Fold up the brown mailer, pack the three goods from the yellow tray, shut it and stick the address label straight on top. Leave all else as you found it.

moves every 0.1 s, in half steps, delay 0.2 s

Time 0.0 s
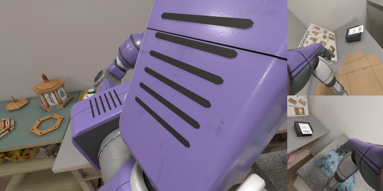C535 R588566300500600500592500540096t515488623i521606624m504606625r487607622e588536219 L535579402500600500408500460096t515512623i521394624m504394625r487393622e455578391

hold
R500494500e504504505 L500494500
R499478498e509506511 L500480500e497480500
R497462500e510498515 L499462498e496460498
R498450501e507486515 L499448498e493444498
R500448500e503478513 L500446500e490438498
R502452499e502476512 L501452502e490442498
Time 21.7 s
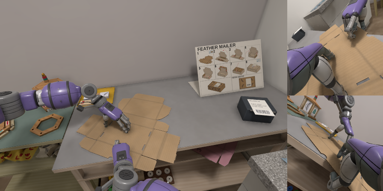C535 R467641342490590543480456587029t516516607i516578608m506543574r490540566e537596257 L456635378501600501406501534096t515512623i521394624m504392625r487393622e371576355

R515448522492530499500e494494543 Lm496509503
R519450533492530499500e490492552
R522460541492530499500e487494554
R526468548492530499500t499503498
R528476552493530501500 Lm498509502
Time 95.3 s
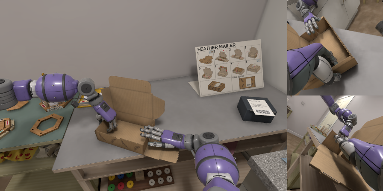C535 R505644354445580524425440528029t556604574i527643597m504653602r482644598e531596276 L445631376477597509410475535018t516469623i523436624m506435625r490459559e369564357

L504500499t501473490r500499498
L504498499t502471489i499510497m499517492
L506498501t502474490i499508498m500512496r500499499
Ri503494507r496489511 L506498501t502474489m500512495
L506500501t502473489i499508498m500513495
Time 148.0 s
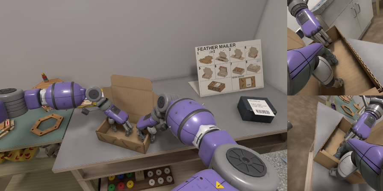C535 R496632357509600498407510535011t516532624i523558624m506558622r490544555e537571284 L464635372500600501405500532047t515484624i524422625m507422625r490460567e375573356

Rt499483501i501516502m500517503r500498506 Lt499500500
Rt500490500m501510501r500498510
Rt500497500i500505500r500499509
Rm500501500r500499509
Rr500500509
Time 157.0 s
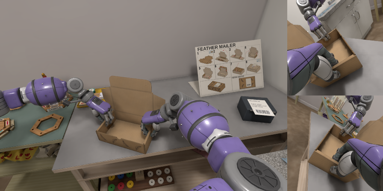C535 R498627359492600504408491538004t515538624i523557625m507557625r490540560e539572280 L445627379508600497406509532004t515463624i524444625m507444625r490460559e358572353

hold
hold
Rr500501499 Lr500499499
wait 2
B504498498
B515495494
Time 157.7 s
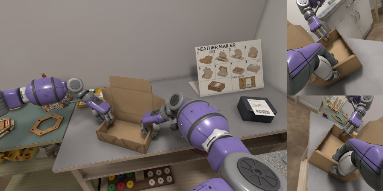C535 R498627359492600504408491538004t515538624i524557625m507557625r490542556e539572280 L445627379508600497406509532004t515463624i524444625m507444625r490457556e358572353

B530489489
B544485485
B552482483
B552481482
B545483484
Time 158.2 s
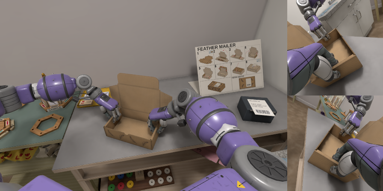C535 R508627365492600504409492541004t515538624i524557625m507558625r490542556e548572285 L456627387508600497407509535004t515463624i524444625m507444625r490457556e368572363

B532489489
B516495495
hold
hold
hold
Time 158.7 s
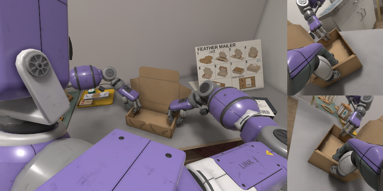C535 R529627377492600504411491545004t516538624i524557625m507557625r490542556e564572295 L478627401508600496408509539004t516464624i524445625m507444625r490457556e388572381

hold
hold
Lt503481493m498510495
hold
hold
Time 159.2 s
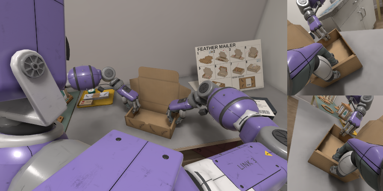C535 R528627376492600504411491545004t516538624i524557625m507557625r490542556e563572294 L477627400508600496408509539004t515464624i524445625m507444625r490457556e388572381

Rt501511496i499495498m499493497 Lt502488496i499506498m500506497
R500500500t500502500i500499500m500499500 Lt500498500i500501500m501501500
Rt500499500i500501500m500501500 Lt500501500i500499500m501499500
Rt500499500i500501500m500501500 Lt500501500i500499500m500499500
Rt500498500i500502500m500502500 Lt500502500i500498500m500498500
Rt500498500i500502500m500502500 Lt500502500i500498500m500498500
Rt500492500i500507500m500508499r500499503 Lt500507499i499492499m500492499r500501503
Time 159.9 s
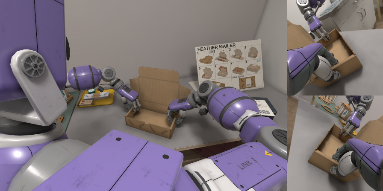C535 R528627377492600504411491545008t515536624i524559625m507559626r490542556e563572295 L477627401508600496408509539008t515466624i525442626m507442626r490457556e388572381

Rt500487500i500512500m500512499r500499505 Lt500512500i499487500m500487500r500502506
Ri500510500m500510500r500498506 Lm500489500r500503506
Rr500499506 Li500493500r500501506
Rr500499505 Lr500500504
Lr500500503
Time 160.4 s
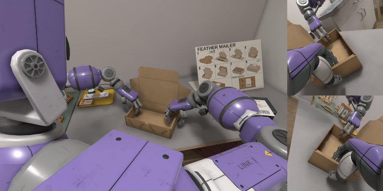C535 R528627377492600504411491545033t515523624i524571625m507572625r490541562e563572295 L477627401508600496408509539033t515477624i524429626m507429626r490460562e388572381

hold
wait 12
R497500500 L497500500
hold
hold
hold
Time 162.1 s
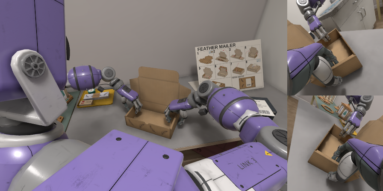C535 R528627377492600504411491545035t515522624i524572625m507572625r490540566e563572295 L476627401508600496408509539036t515479624i524428625m507428626r490460566e387572381

R500480500 L497456500t500504500i500496500m500496500
R500460500 L488414502500498500500t500510500i500490500m500490500
R502446499 L455406508501490502500t500514500i500486500m500485500
R503450498500502500500 L423438513500484503500t500517500i500484500m499483500e431462484
R505450493501506502500 L400460519501478504500t500517500i500485500m499483500e412470470
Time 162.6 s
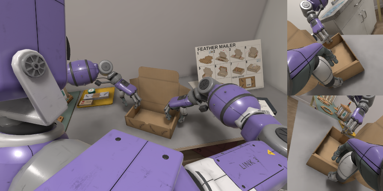C535 R528622377492600504411491545035t515522624i524572625m507572625r490540566e563571294 L475616401508600497408509538049t515485625i524421625m507421626r490460566e386569381

R510452487502510503500 L391474523501478504500i500489500e416478465
R517458479505514506500 L394484531499480506500e427484463
R523464474506518508500 L397490541498482504500e438484465
R525470470506522508500 L399494550500482503500
R525474467507524509500 L402496553501484504500
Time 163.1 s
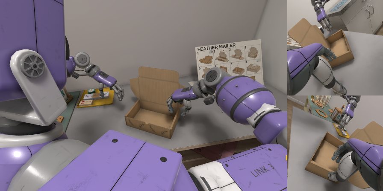C535 R530609373490599508416487552035t515522624i524572625m507572625r490540566e566566289 L449607407505600499402505521088t515504625i524402625m506402626r490460566e366562374

R527476466509526508500 L401498556501484504500
R528478465507526509500 L401498556501484504500
R527480466507526509500 L400498557500484503500
R525478467507524509500 L403498555500486503500
R527478466507524509500 L403508555501486504500
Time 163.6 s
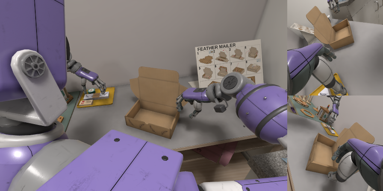C535 R537603365485597517430478568035t515522624i524572625m507572625r490540566e570564271 L422607421502600499400502506088t515505625i524402625m506402626r490460566e356560367

R527478466507524509500 L410520551501486504500e499498498
R527478466509524508500 L438556537501490504500e505510503
R525480467508524507500 L469582519501494502500e507516505
R515488480504516505500 L491566505501498502500e504516502
R507496492 L498528501
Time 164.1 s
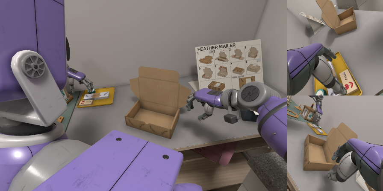C535 R543597357483594528449467579035t515522624i524572625m507572625r490540566e570561254 L402614432500600499400500495088t515505625i524402625m506402626r490460566e354561366

hold
hold
hold
hold
L501524502
L500548503
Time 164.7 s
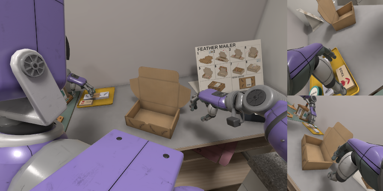C535 R545596355483594530453466582035t515522624i524572625m507572625r490540566e569559249 L401620433500600500400500495088t515505625i524402625m506402626r490460566e355563366

L501562502
L501558502
L506544501
L511526501
L508512501
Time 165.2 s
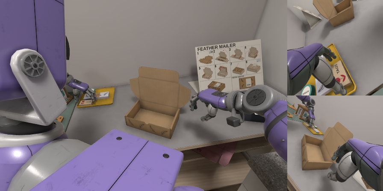C535 R545596355483594530453466582035t515522624i524572625m507572625r490540566e569559249 L401631433500600500400500495088t515505625i524402625m506402626r490460566e357567367

hold
hold
Lt500494501i500503500m500502500
Lt500489501i500508500m500508500
Lt500486501i500511500m500511500
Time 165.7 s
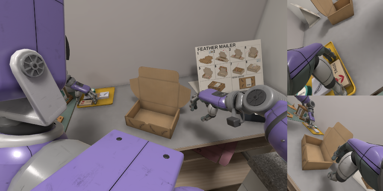C535 R545596355483594530453466582035t515522624i524572625m507572625r490540566e569559249 L403633433499600500400499494091t515508624i524402625m506402626r490460566e358568368

Lt500486501i500504500m500505500
Lt500490501i500503500m500504500
Lt500499500
Lt500497501i499506500m500505499r500500499
L500502500t500491501i499507500m500506499r500500497
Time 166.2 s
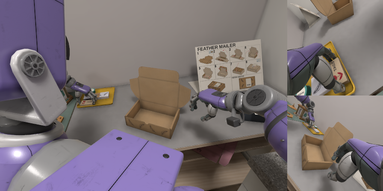C535 R545596355483594530453466582035t515522624i524572625m507572625r490540566e569559249 L403634433499600500400499495073t515499624i524411625m506410626r490460566e358568368

Lt500488501
Li500506500m500505500r500500497
Lt501488501r500500497
hold
Lr500500497
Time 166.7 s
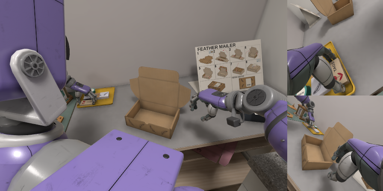C535 R545596355483594530453466582035t515522624i524572625m507572625r490540566e569559249 L403634433500600500400500495071t515499625i524413625m506412625r490460562e358568368

hold
Lm500506499r500499497
hold
Lt500490500m500505499
L500498500t500491500i500505500m500504500r500499499
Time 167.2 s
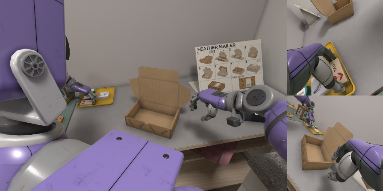C535 R545596355483594530453466582035t515522624i524572625m507572625r490540566e569559249 L403634433500600500400500495071t515499625i524413625m506413625r490459558e358568368

L500486500t500492500
L500470500r500499499
L500450500i500504500m500503500r500499499
L500434500r500499500
L500426500t501492501
L500432500
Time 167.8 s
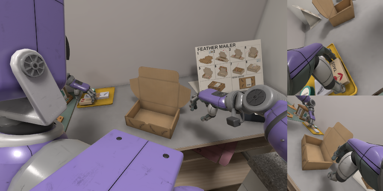C535 R545596355483594530453466582035t515522624i524572625m507572625r490540566e569559249 L403629433500600500400500495072t515499624i524413625m506413626r490458556e357566367

L500456500e495480497
Li499504500
hold
Lr500500501
L502496499
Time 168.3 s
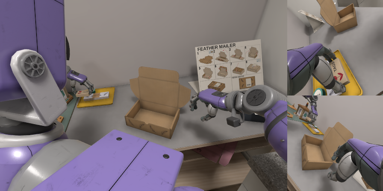C535 R545596355483594530453466582035t515522624i524572625m507572625r490540566e569559249 L403615433500600500400500495072t515499624i524413625m506412626r490457556e355562366

L517468489500504500500
L537444478500508500500
L562454463500514500500
L581482453500518500500
L593498446500522500500
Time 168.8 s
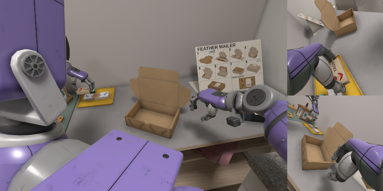C535 R545596355483594530453466582035t515522624i524572625m507572625r490540566e569559249 L408608430500600500400500498072t515499624i524413625m506412626r490457557e355560366

L593500446499522498500e521500517
L594500445499522498500e526500520
L594500445499522498500e530500522
L595502442500524500500t499493500i500504500e534502524
L594498445500522500500
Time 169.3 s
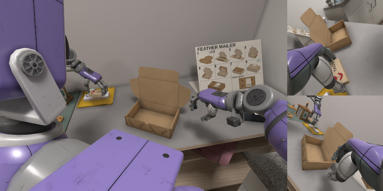C535 R545596355483594530453466582035t515522624i524572625m507572625r490540566e569559249 L431607417500600500401500517072t515499624i524413625m506412626r490457557e359560369

L596500447500518500500
L598500450499514498500
L599504454499508498500
L600504458e562500527
L602504462e570498526
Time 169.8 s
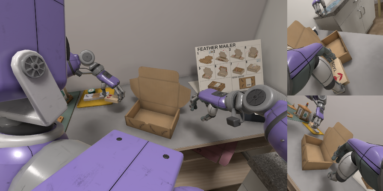C535 R545596355483594530453466582035t515522624i524572625m507572625r490540566e569559249 L456608403500600500406500533072t514500624i524413625m506412626r490457557e370561376

L599504464t501493501e573498524
L602506462e582502522
L599504464e577500516
L601502463
L600504461
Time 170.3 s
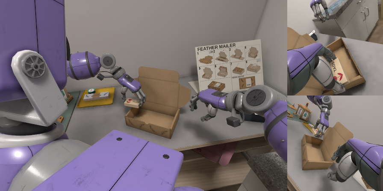C535 R545596355483594530453466582035t515522624i524572625m507572625r490540566e569559249 L483609393500600499406500534072t515500624i524413625m506412626r490457557e389562383

L600510461
L591512466e583502498
L557510478
L521502494502500499500
hold
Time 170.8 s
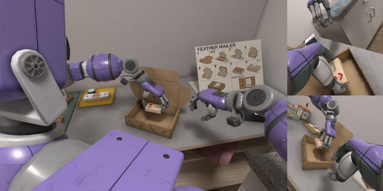C535 R545596355483594530453466582035t515522624i524572625m507572625r490540566e569559249 L507611384500600499406500534072t515500624i524413625m506412626r490457557e411562384

hold
L501522504
L503546507
L505558509
L504556512
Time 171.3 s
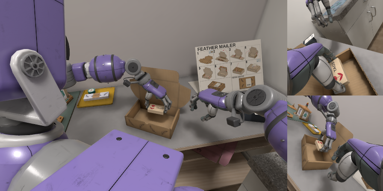C535 R545596355483594530453466582035t515522624i524572625m507572625r490540566e569559249 L508614385500600500406500534072t515500624i524413625m506412626r490457557e413563384

L504556512
L505556509e511524494
L504544505
L500536503
L498530501
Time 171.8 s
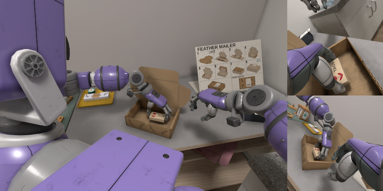C535 R545596355483594530453466582035t515522624i524572625m507572625r490540566e569559249 L509628387500600500406500534072t515500624i524413625m506412626r490457557e416571383

L500528500
L502518499
hold
hold
Lt501494501i500503500m500502500
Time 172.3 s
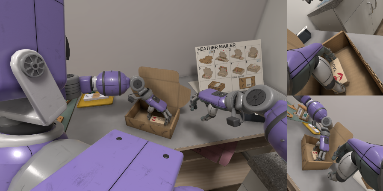C535 R545596355483594530453466582035t515522624i524572625m507572625r490540566e569559249 L509634387500600500406500533072t515500624i524413625m506413625r490457557e417575382

Lt500498500i500501500m500501500
Lt500501500i500499500m500499500
Lt500501500i500498500m500498500
Lt500502500i500498500m500498500
Lt500502500i500497500m500497500
Lt500505500i500493500m500492500r500501501
Li500491500m500491500r500502504
Lt500501500m500494500r500502506
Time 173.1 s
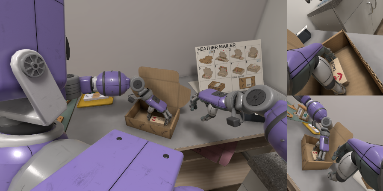C535 R545596355483594530453466582035t515522624i524572625m507572625r490540566e569559249 L509635387500600500406500534077t515503624i524411625m506410625r490457557e417575382

Lt500498500r500501506
hold
Lr500500503
L500494500
L500468500
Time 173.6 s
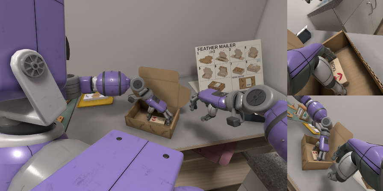C535 R545596355483594530453466582035t515522624i524572625m507572625r490540566e569559249 L509635387500600500406500534088t515505624i524402625m506402626r490459564e417575382

L499440498
L495424494e489456512
L494424489
L494424487
L493430485
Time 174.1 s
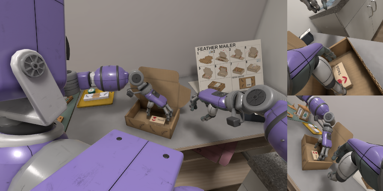C535 R545596355483594530453466582035t515522624i524572625m507572625r490540566e569559249 L509625387500600500406500534088t515504624i524402625m506402626r490459566e415570383

L495454491
hold
L500498500
hold
L494500502t500496500i500503500m500502500
